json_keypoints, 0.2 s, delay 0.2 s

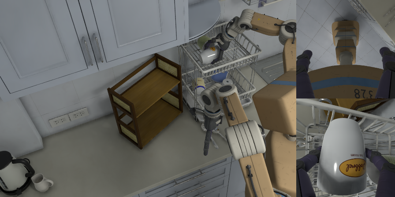R 459 -587 340, 55 10 -83, 64 -68 35, 68, tips 0 -46 146, 0 38 146. L 284 -11 415, 0 0 -100, 0 -100 0, 126, tips 0 75 146, 0 -74 147. Camera 99 741 1445, 35 -60 -72, -91 -40 -11
{"right": {"points": [393.3, -598.9, 439.8, 431.1, -557.6, 325.0, 487.4, -617.2, 355.5], "thumb": [0.0, -46.4, 145.8], "index": [0.0, 37.8, 146.0]}, "left": {"points": [283.9, -11.5, 535.5, 283.6, -84.3, 415.3, 283.5, 61.8, 415.6], "thumb": [0.0, 74.6, 146.0], "index": [0.0, -74.1, 146.5]}}

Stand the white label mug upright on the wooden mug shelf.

{"right": {"points": [364.8, -586.6, 462.8, 416.1, -555.4, 352.7, 466.5, -592.5, 389.6], "thumb": [0.0, -20.8, 142.1], "index": [0.0, 0.2, 134.8]}, "left": {"points": [283.8, -11.5, 535.3, 283.7, -84.4, 415.3, 283.7, 61.7, 415.4]}}
